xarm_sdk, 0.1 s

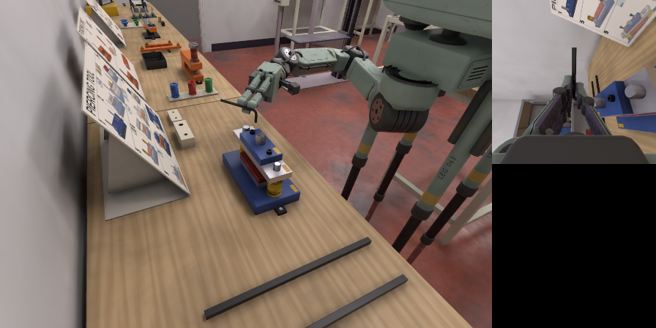R 625 -98 192, 76 65 -9, -2 -11 -99, 6. Base. Camera 870 406 477, -33 -69 -64, -91 41 3
arm.set_servo_cartesian([625.2, -98.4, 192.3, -95.0, -3.7, -49.3])
arm.set_gripper_position(44)
base.move(0.0, 0.0, 0.0)

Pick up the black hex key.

arm.set_servo_cartesian([624.3, -112.8, 174.3, -90.8, -0.4, -50.0])
arm.set_gripper_position(2)
base.move(0.1, 0.1, 0.0)
